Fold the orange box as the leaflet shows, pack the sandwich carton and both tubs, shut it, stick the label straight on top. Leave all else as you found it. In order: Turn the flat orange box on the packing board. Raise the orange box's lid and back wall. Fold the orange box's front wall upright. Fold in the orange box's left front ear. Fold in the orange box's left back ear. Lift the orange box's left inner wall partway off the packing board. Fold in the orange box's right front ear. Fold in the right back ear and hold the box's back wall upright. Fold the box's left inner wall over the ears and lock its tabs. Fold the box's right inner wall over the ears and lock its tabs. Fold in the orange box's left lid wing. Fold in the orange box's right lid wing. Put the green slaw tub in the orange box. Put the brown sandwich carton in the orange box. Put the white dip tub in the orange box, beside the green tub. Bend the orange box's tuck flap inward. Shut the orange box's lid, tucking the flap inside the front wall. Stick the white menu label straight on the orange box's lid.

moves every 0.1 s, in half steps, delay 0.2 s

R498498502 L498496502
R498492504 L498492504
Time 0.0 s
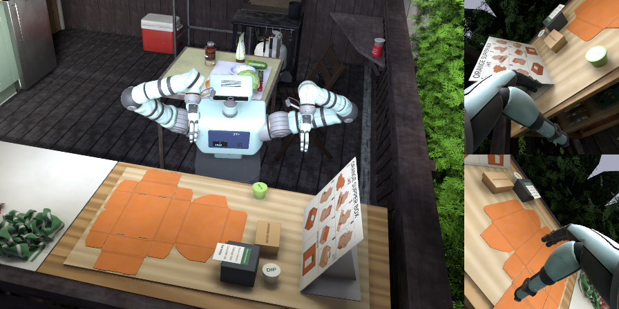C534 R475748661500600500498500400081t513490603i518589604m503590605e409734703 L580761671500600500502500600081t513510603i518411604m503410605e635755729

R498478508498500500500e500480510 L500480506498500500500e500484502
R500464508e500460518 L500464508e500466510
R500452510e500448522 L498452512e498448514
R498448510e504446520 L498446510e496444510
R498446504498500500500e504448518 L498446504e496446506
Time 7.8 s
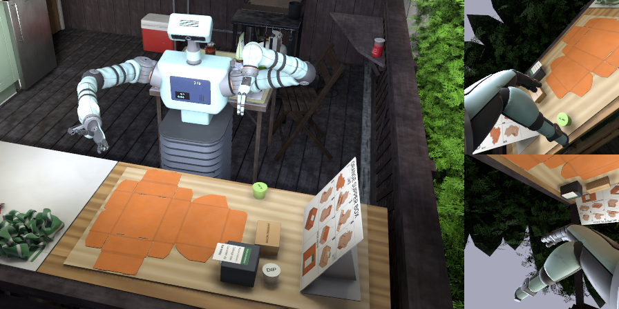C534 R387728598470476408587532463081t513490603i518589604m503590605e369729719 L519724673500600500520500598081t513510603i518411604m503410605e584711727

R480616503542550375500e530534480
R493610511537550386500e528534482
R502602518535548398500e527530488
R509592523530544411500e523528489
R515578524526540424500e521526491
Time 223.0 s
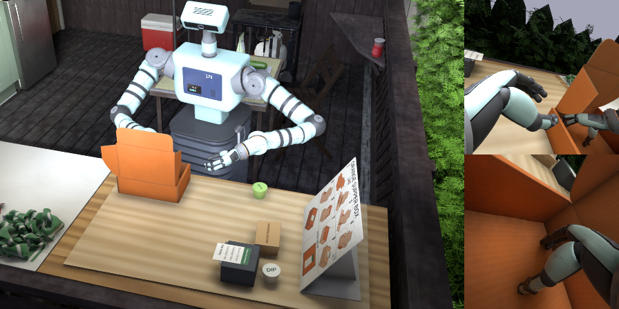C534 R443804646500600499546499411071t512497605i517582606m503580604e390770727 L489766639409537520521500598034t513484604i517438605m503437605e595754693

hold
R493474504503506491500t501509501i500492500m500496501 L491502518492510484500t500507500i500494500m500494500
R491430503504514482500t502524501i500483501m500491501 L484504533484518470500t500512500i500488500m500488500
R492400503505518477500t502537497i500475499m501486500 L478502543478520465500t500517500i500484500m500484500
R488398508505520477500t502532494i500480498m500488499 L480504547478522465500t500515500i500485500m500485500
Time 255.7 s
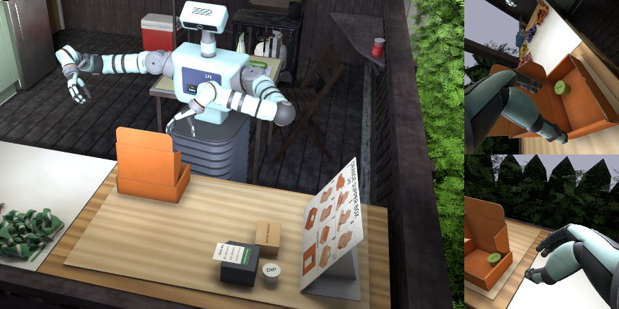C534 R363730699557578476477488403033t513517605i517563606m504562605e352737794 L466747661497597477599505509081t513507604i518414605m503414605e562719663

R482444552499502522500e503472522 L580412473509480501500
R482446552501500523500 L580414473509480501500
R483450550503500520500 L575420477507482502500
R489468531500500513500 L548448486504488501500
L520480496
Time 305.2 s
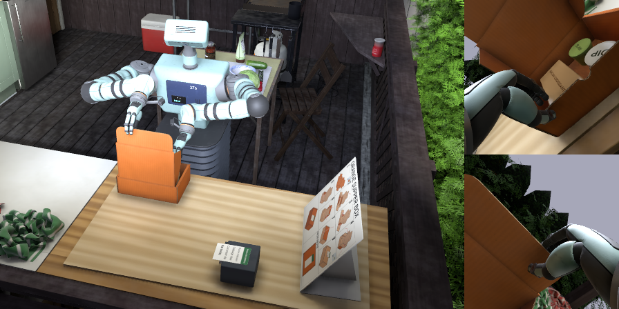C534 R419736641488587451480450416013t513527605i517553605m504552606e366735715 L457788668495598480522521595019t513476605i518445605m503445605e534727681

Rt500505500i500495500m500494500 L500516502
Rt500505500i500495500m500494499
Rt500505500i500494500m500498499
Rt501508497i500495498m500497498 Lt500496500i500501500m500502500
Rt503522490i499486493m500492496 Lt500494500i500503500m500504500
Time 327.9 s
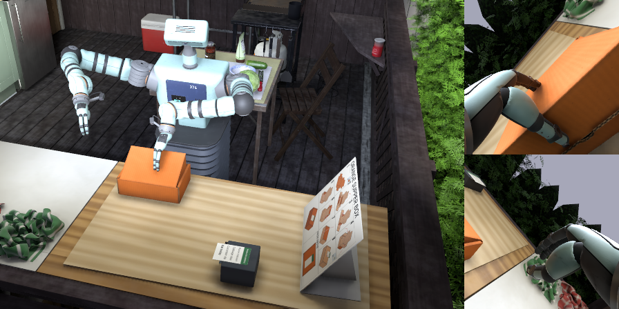C534 R371752664514590459510458410021t513523604i518557605m504556605e332721770 L441780657499600494520506598081t513511603i518410604m503408605e520724680

L504504522518500496500
L504506526518500496500t499495500m499513502
L506504528516500497500t499498500i500505502
L506502526512500499500t500505499i500499500m500508501
L506502526510500499500t500507499i499497499m500505501
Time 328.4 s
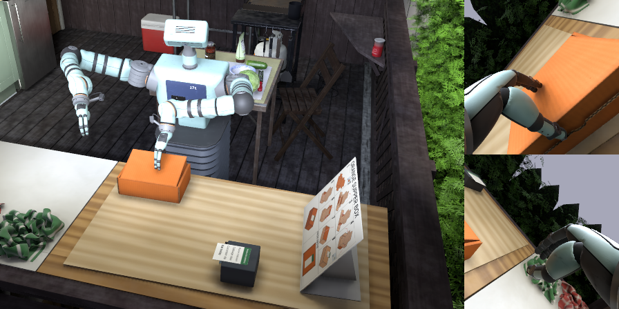C534 R370753663514590459510458410021t513523604i518557605m504556605e332721770 L441781662501600504519496598076t513503605i518414605m503414606e520723681

L506504524508500497500t500506499i499496499m500502501
L506506518506500497500m501500500
L505510514506500499500m500499500
L505510512506500499500m500498500
L505508512506500499500m500498500
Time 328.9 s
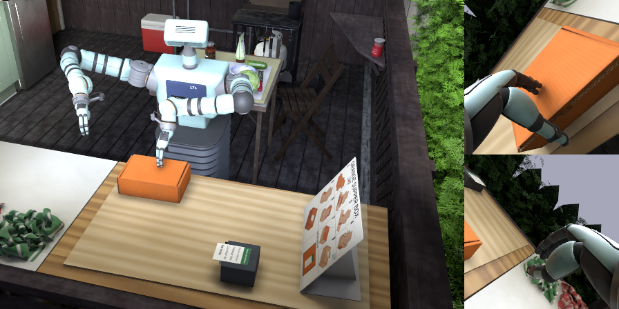C534 R370752664514590459510458410021t513523604i518557605m504556605e332721771 L442783668503599510519489598081t512510603i517412605m503416606e520723681

L503504508m500498499
L502496504
L504466502498506502500m501500500
L512430499492512503500m500499500
L536426495488514503500
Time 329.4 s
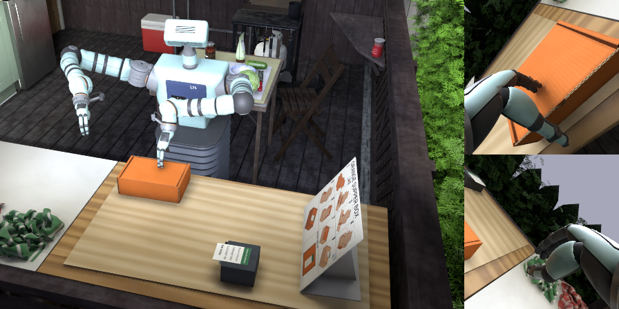C534 R370752664514590459510458410021t513523604i518557605m504556605e332721771 L443783670503599513520487597081t512510603i517412605m503412605e521722681

L557440489488514505500m500499500
L573456484488514505500
L582466479488512503500
L582470479490512503500
L580472479490514503500
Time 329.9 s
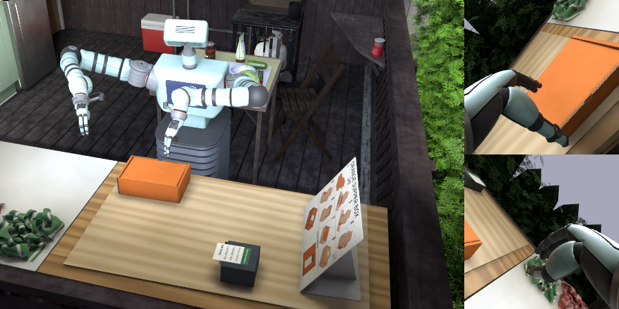C534 R370752664514590459510458410021t513523604i518557605m504556605e332721771 L453768667500600503532497595081t512510603i517412605m503411605e536717685

L582470479490514503500
L577472481490512503500
L547482490
L516492499
hold
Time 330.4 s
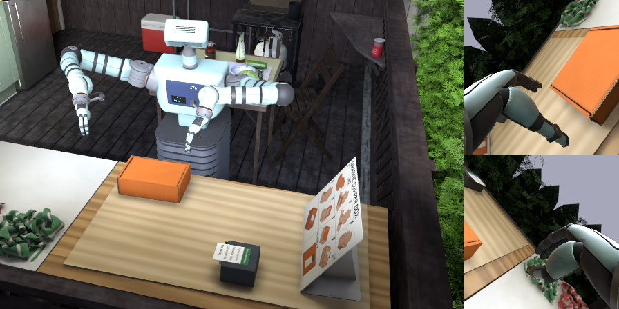C534 R371752664514590459510458410021t513523604i518557605m504556605e332721771 L475761660496600493543508590081t512510603i517412605m504411605e562720696

L498498500
hold
hold
B501502502
B504509510
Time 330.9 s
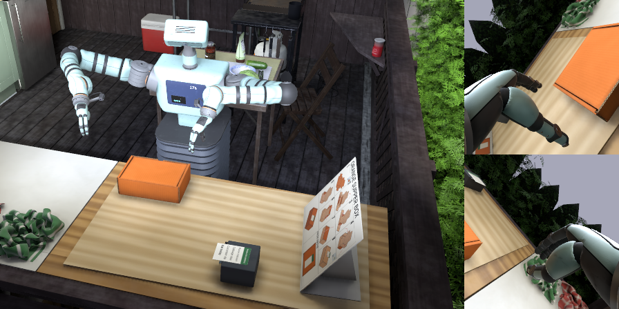C534 R370752664514590459510458410021t513523604i518557605m504556605e332721770 L477760659496600493544508590081t512510603i517412605m504411605e563720698

B509519521
B514529532
B518539542
B521547550
B523552557
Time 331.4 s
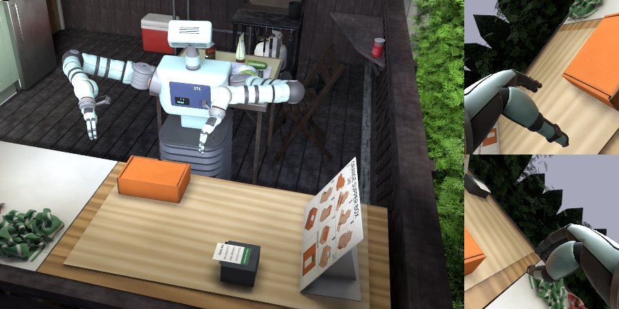C534 R388752651517590460517458411021t513523604i518557605m504556605e346721749 L494760655497600492537508593081t512510603i517412605m504411605e582721699

B524556562
B525559564
B526560565
B525558563
B524555559
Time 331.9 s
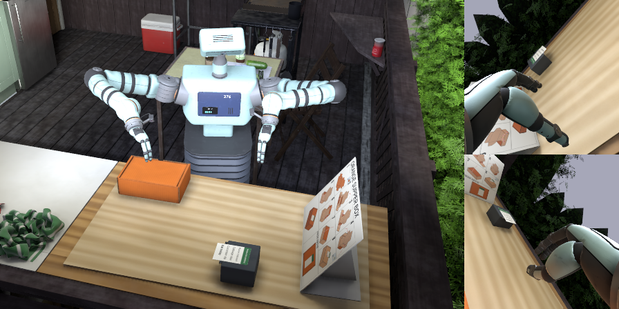C534 R442752621524590465535458416021t513523604i518557605m504556605e376721714 L545760647498600492517508598081t512510603i517412605m504411605e618720707

B522550554
B519543547
B515534537
L489494504499500497500 B512525527
B507515517
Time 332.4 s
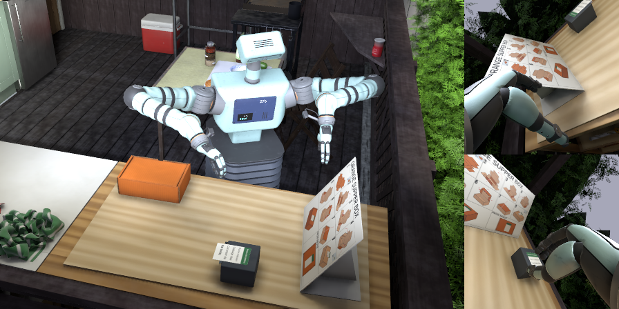C534 R509752602531591471553458427021t513523604i518557605m504556605e425721676 L604761651500600492494508599081t512510603i517412605m504411605e661720727

hold
hold
hold
hold
hold
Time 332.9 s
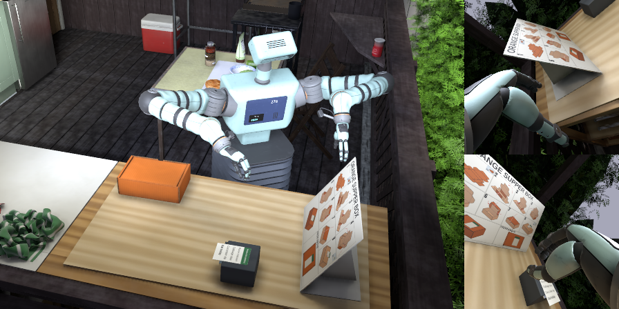C534 R520752601533590472556458429021t513523604i518557605m504556605e431721672 L613760653501600491490509599081t512510603i517412605m504411605e666720730

hold
hold
hold
hold
hold
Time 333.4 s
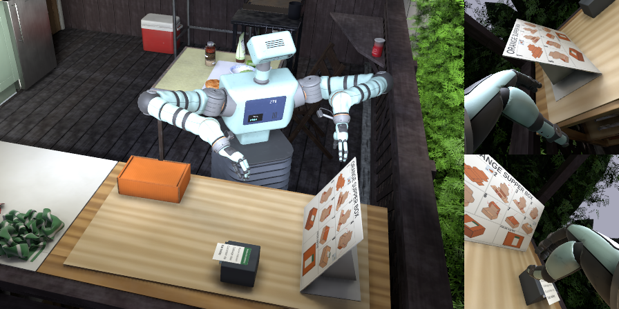C534 R520752601533590473556458429021t513523604i518557605m504556605e431721671 L613760653501600491490509599081t512510603i517412605m504411605e666720730

E496499
E477491
E445478
E412464
E389454
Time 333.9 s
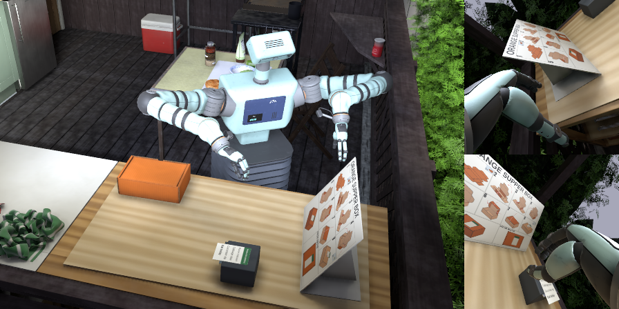C534 R520752601533590472556458429021t513523604i518557605m504556605e431721672 L613760653501600491490509599081t512510603i517412605m504411605e666720730

E383451
E396457
E426469
hold
hold
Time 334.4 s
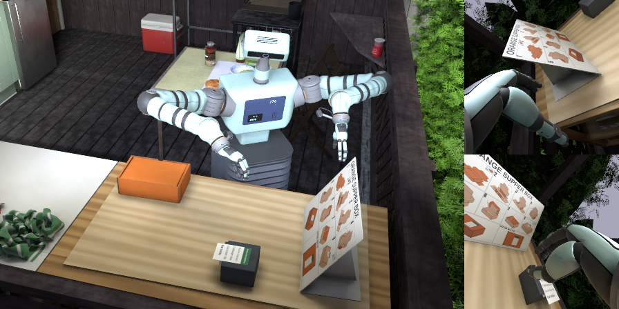C534 R520752601533590472556458429021t513523604i518557605m504556605e431721672 L613760653501600491490509599081t512510603i517412605m504411605e666720730

hold
hold
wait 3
R500496500498500500500
R499492494490498502500
R493482481479494505500
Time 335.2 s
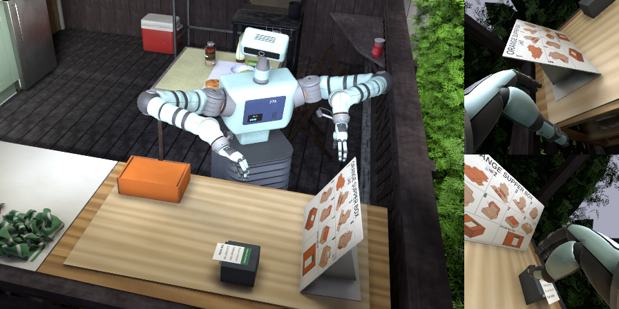C534 R520752601533590472556458429021t513523604i518557605m504556605e431721672 L613760653501600491490509599081t512510603i517412605m504411605e666720730

R490472466464490511500
R485462454449486519500
R481454447434482526500
R476446442422480534500
R474440445412478542500
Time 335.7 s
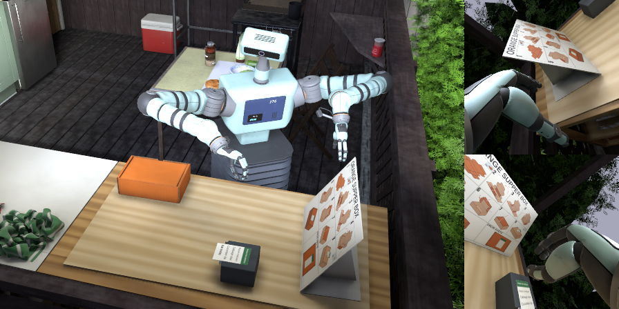C534 R517746591527580447568445451021t513523604i518557605m504556605e431723671 L613760653501600491490509599081t512510603i517412605m504411605e666720730

R471442449404476552500
R471446458400474564500
R472456470398474572500
R472472480400474580500
R472494486404474585500e502516491
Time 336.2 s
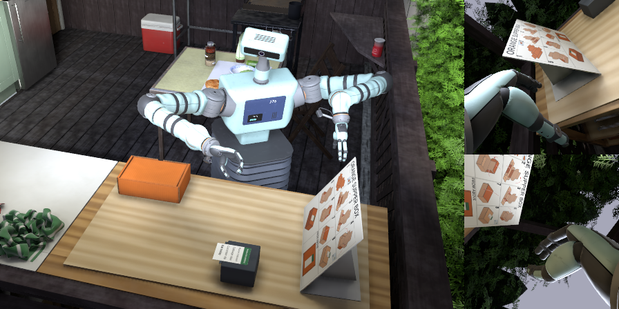C534 R509730575520521404595472514021t513523604i518557605m504556605e432724670 L613760653501600491490509599081t512510603i517412605m504411605e666720730

R471514493412472587500e500522492
R468534495421470589500
R462548497431470589500
R459558500444472584500
R453562501457474576500e502510493
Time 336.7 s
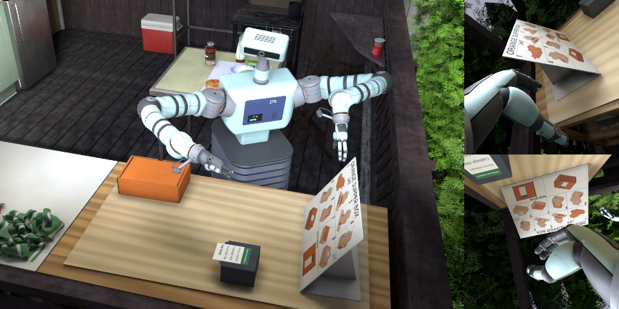C534 R502732572553471421571567523021t513523604i518557605m504556605e431728669 L613760653501600491490509599081t512510603i517412605m504411605e666720730

R451558502467476568500e501518494
R453552501477480557500
R457542502484484545500
R468528504489488531500
R482514502494494518500
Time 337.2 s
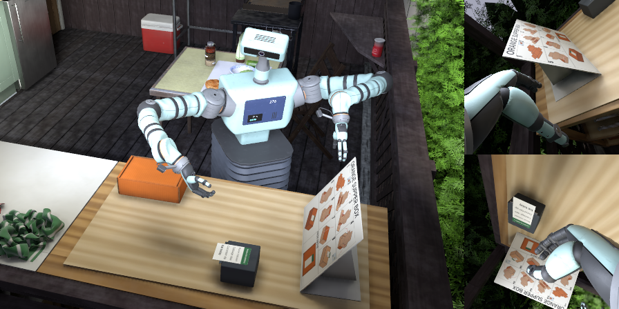C534 R490749573583492445512599503021t513523604i518557605m504556605e431730669 L613760653501600491490509599081t512510603i517412605m504411605e666720730

R495504503498498509500
hold
hold
hold
hold
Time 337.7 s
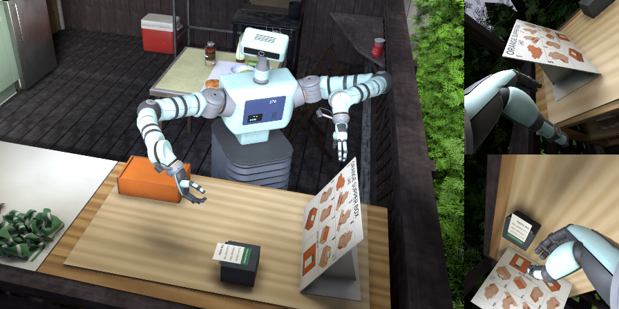C534 R486753573586500449500600500021t513523604i518557605m504556605e431730668 L613760653501600491490509599081t512510603i517412605m504411605e666720730

R500500502e502516491 L500502502
R502516500e500536492 L502516501e504528491
R504536499502500500500e500552490 L502536500e507550486
R504548499e498564490 L501548498502500501500e508562484
R502552500e494568493 L502552500e510566483
R500548502e493564496 L500550502e511562485
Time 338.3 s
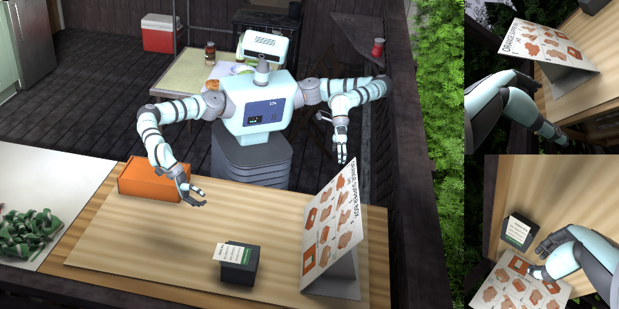C534 R486758573586501448500600501021t513523604i518557605m504556605e431736667 L613765653501600491490509599081t512510603i517412605m504411605e667726729

R499534506e495554497 L499538506e509552487
R500520508e497546497 L500524508498500499500e507546488
R500508508498500500500e497540497 L500512508e506538490
R501496506e499524496 L499498506e503516495
R499492504 Le499502496
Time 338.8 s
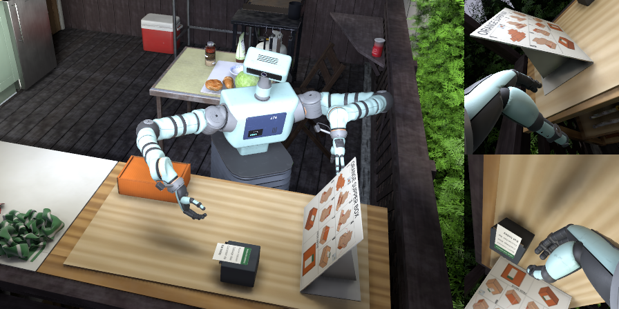C534 R486771573586501448500600501021t513523604i518557605m504556605e429754667 L613778653501600492490508599081t512510603i517412605m504411605e670743725

hold
hold
hold
R500510484t500497500i500502500m500502500 Lt500491501i500505501m500505500
R498522466 Lt500486501i500511501m500510500
